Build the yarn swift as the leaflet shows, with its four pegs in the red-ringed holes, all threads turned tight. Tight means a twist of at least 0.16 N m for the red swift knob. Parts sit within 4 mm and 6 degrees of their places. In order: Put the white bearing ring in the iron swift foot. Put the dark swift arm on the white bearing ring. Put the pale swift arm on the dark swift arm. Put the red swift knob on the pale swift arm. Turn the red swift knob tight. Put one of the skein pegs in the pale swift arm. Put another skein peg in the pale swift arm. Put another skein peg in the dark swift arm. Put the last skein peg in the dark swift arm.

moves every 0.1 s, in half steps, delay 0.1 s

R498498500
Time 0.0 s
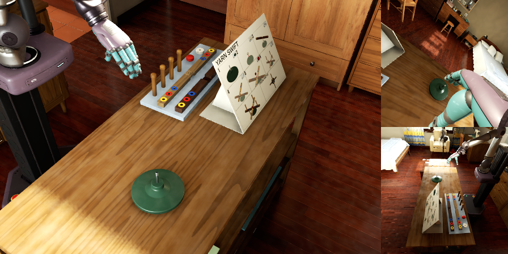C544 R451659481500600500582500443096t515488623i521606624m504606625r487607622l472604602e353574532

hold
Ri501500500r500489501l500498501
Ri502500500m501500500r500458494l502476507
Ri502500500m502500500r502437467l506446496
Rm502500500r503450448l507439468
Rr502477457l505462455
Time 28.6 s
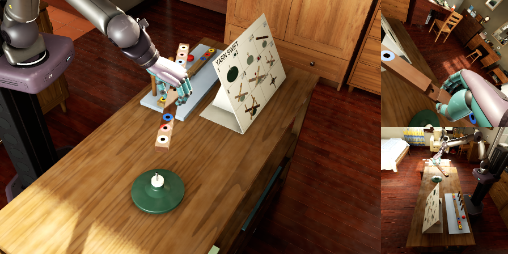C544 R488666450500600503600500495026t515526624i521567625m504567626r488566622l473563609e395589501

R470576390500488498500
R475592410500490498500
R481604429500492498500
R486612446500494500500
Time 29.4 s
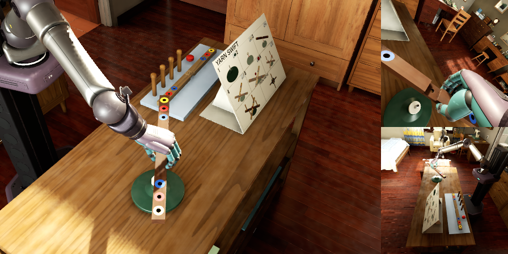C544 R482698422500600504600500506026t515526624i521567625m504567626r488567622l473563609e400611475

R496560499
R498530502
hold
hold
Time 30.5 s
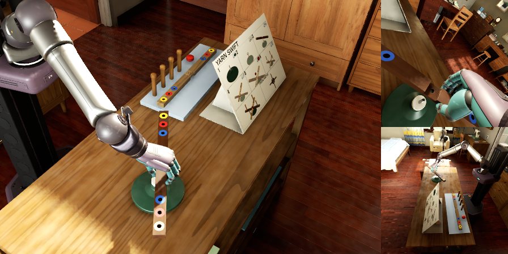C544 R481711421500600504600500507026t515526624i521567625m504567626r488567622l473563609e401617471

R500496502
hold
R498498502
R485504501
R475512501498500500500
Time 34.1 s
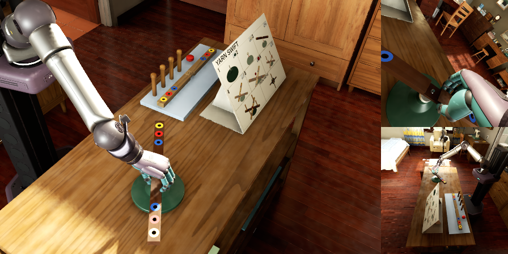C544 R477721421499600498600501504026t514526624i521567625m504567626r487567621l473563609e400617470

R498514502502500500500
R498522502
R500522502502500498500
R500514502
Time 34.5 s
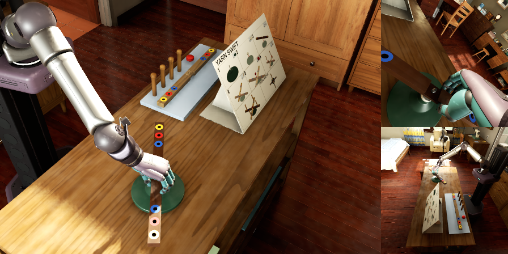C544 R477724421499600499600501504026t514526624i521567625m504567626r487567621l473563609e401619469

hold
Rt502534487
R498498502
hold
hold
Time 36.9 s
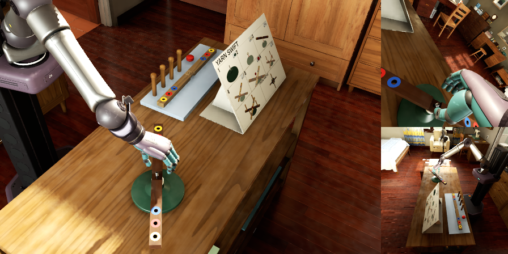C544 R479712434500600499600500499046t515516625i521578626m504578626r487578622l473579609e399608476

R518494646500516500500
R518498648500516500500
R518500650500516500500
R517502652500516500500
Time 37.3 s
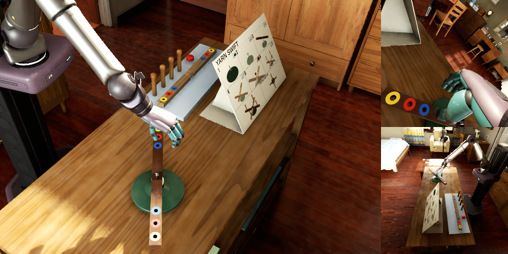C544 R482711456500600499600500491046t515516625i521578626m504578626r487578622l473579609e400598489

R517502652500516500500
R519500652500516500500
R520500651500516500500
R518502648500516500500
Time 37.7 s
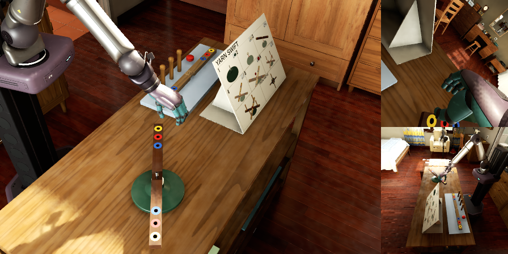C544 R486711485500600499598500480046t515516625i521578626m504578626r487578622l473579609e403593504

R517502642500514500500
R516502636500514500500
R517500632500514500500
R515500631500514500500e507524683
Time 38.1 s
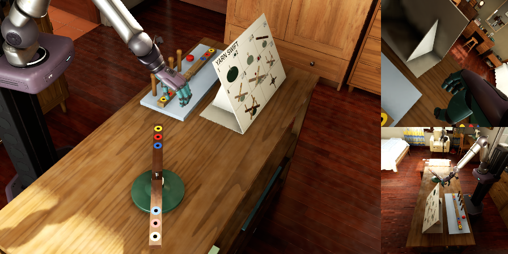C544 R489712509500600499596500471046t515516625i521578626m504578626r487578622l473579609e409591528

R515500631500512500500e493536682
R517500634500514500500e480552686
R518502640500516498500e466574697
R519502644500516498500e454590693
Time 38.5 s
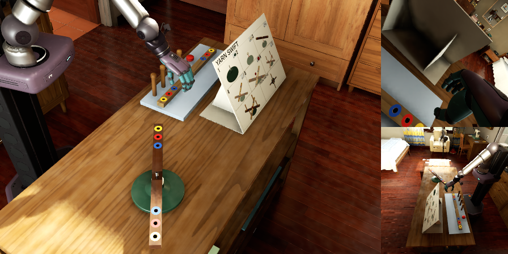C544 R492712532499600500593501463046t515516625i521578626m504578626r487578622l473579609e409596559

R518504646500514498500
R518508638500514498500
R516516629500514500500
R512524604500512500500
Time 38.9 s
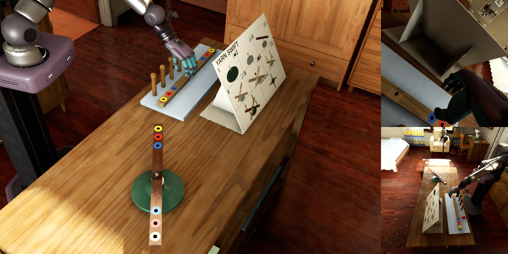C544 R496714556500600500589500455046t515516625i521578626m504578626r487578622l473579609e401612589

R507530577500508500500
R504526544
hold
hold
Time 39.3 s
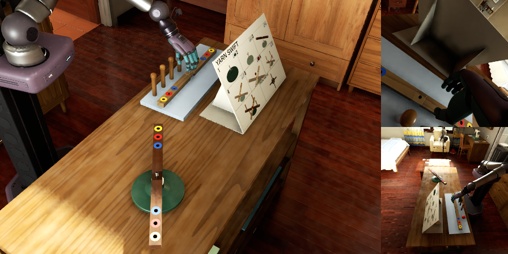C544 R498718569500600499587500451046t515516625i521578626m504578626r487578622l473579609e396625601

R496500499
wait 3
R498498498
R499498496
hold
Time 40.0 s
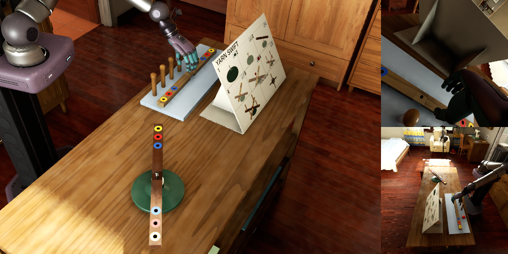C544 R497719569500600500587500451046t515516625i521578626m504578626r487578622l473579609e396626602

hold
R496498497
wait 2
R496520499
R494544499
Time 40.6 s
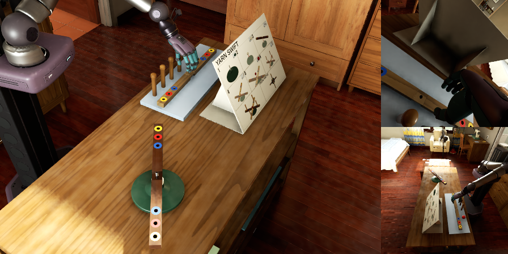C544 R497719569500600500587500451046t515516625i521578626m504578626r487578622l473579609e396626602

R494564499
R496570501
R496568499
R496560499
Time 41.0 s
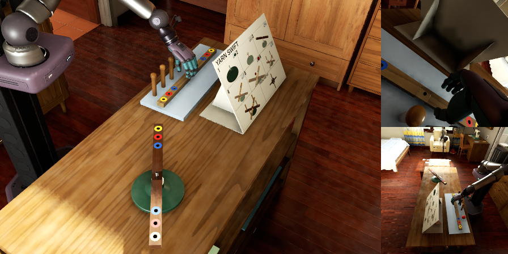C544 R497728569500600500587500451046t515516625i521578626m504578626r487578622l473579609e399630602

R496540497e509532508
Re503520507
hold
hold
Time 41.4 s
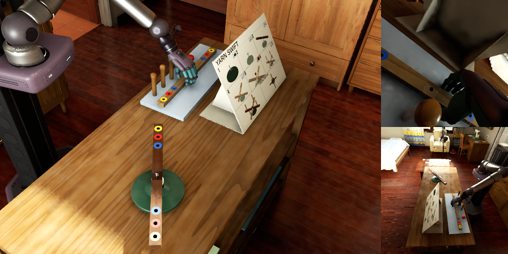C544 R497736569500600500587500451046t515516625i521578626m504578626r487578622l473579609e401635603

hold
Rt500512500i500488500m500487500r500488500l500487500
hold
Rt500512500i500487500m500487500r500488500l500488500
Rt500499499i500496499m500498499
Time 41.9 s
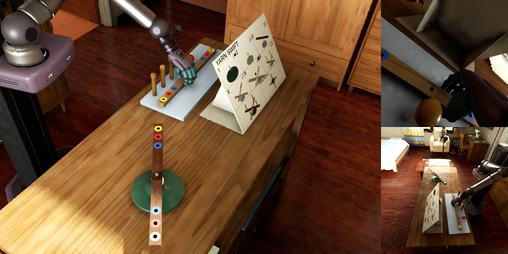C544 R497736569500600500587500451034t515522625i521571626m504571626r487572622l472572609e401635603

Rt501515496i499493498m500496498r500498499l500496500
Rt503530489i499487495m500493496r501496499l500498500
Rt504541483i499482493m500490496r501495499
Ri499481493r501495499
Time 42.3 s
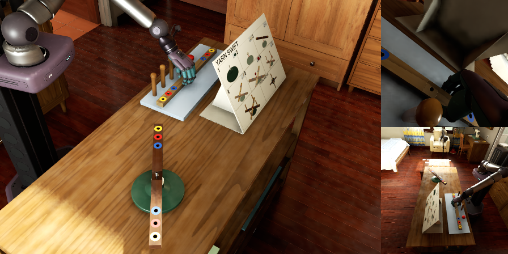C544 R497736569500600500587500451027t515524624i521566625m504566625r487566622l472564609e401635603

R498484498i499480493m501489496r500494498l500498500
R498462498i500479493
R500430500l500498500
R498402500t502536485i500479493
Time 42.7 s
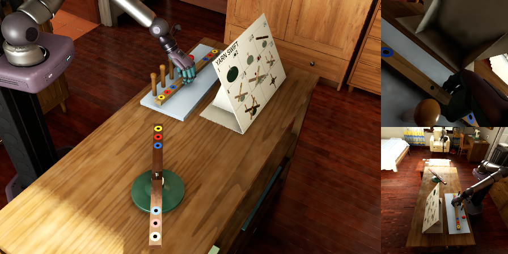C544 R497735569500600500587500451026t516526624i520567625m504566625r487565622l472563609e401634603

R498384498t500534487i499480493r501496499
R497374495500502500500t500532488i499481494m500490497
R498372491m500491497e463446491
R494372487500504500500t499530489i499482494e463450489
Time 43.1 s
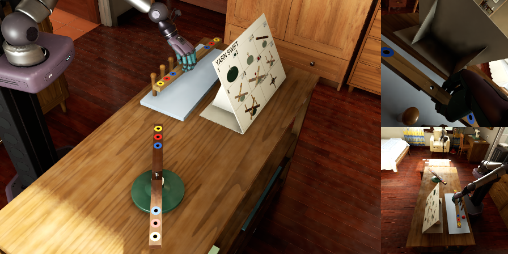C544 R497717569500600500587500451026t517526624i521567626m504566625r488565622l473562609e395625602

R493372482e466450485
R492370476502504498500t498528490i500483495r500497499e469448480
R492370468502506498500m501492497
R490372455500510498500t498528491l501500500
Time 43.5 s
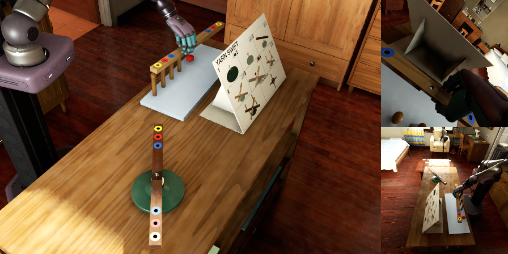C544 R496695566500600500586500449026t517526624i521567626m504566626r488565622l472562609e389616599

R487378440500512500500
R484384426500514500500
R478400406500518500500t499528490i499486495l500499500
R475418387500522500500e501472472
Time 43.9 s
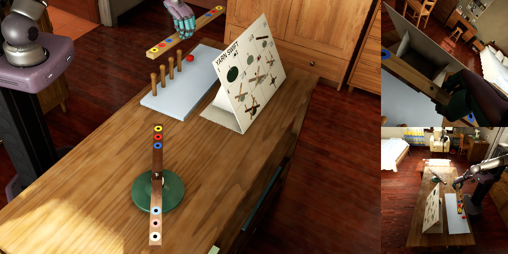C544 R495674557501600500583499444026t516525624i522566626m504566626r487566622l473563609e386607594

R470444372500526500500
R470468362500528498500t499531489i499484495
R467484355500530498500t500533488i499483495m500491497r500496499
R468492351500530498500t500533487i499482494
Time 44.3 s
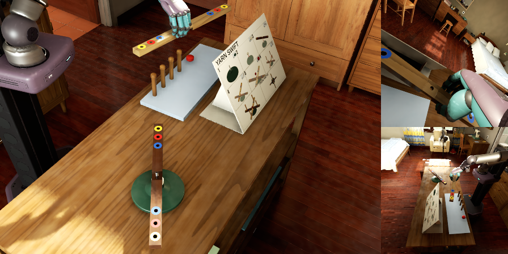C544 R491663537501600500574499433026t516525624i521566625m504566626r487566622l473563609e387602589

R466496351500530500500l500498499e545494468
R466498351500530500500t500532488
R465498353500532498500
R467498353500532498500t499531488i500482494r501495498
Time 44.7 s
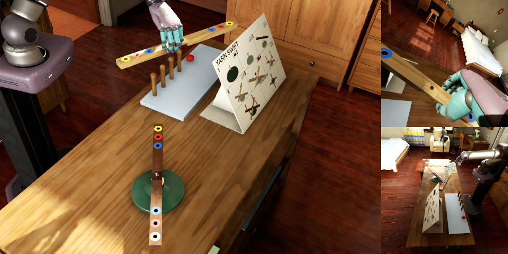C544 R485662512501600500561499420026t516526624i521567626m504566626r487566622l473562609e394600583

R468498351500530498500t499530489i500483494
R468498351500530500500e564506441
R466496351500530498500t499529490i499484495r500496499l500500501e566510435
R466498351500530498500
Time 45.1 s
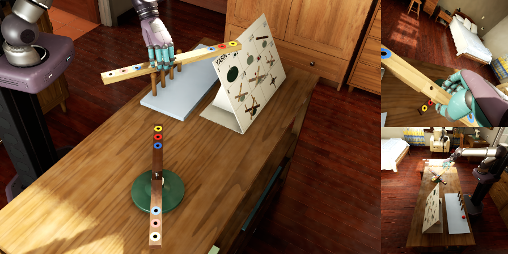C544 R480662486501600500545500411026t516525624i522566625m504566626r488566621l473561609e404600573

R465500353500530498500
R467504353500530498500
R469516357498530498500l500501500
R469532364498528498500e565536415
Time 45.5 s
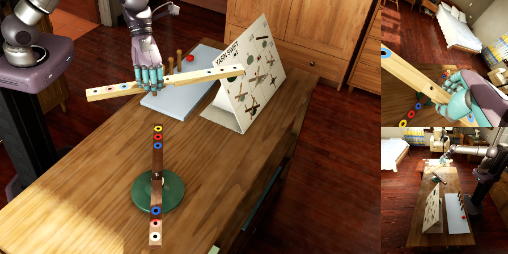C544 R475663461502600500528500404026t515525624i521567625m504566626r487566622l473561609e415602560

R471552376500526500500t499528490m501492497
R473570389500522498500i499485495
R478586406500518498500
R480598423498516498500t499529490m500491497
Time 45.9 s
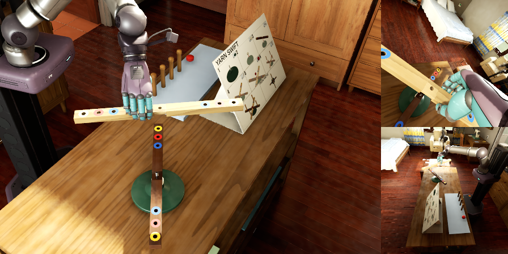C544 R471671439502600500513500401026t515525624i521567625m504567626r487566622l473562609e426609546

R485606442500512498500
R488612457500510500500e538560461
R492612470e535560468
R494612478498504500500
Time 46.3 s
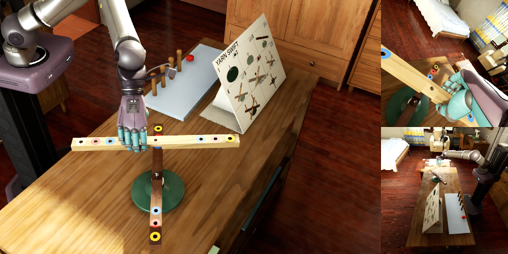C544 R468686428502600500505500400026t515525624i521567625m504567626r487566622l473562609e433617536

R494600487
R495584493i500484495r501495498l499499500
R496556497500502498500
R498530500
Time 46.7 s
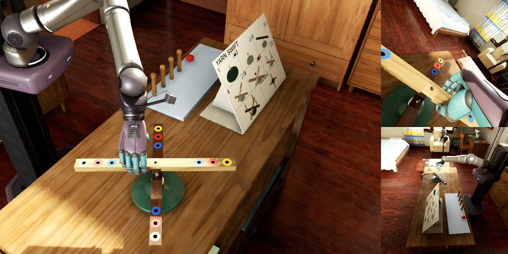C544 R468707424502600500503500400026t515525624i521567625m504567626r487566622l472562609e437626532

hold
R498500502t500528490i499485495r500496499l500501500
hold
hold
R498504512497496504500
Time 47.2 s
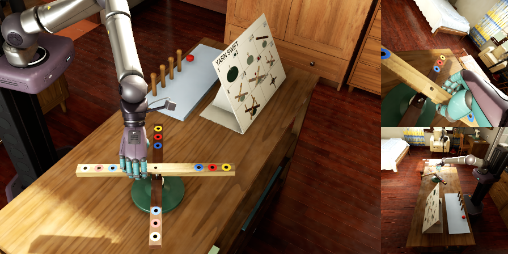C544 R467711424503600500502500400026t515525624i521567625m504567626r487567622l472562609e438628531

R498510520496492509500t500529490i500484495l500499500
R499518524496492509500
R499522518497494507500
R498526510499496504500
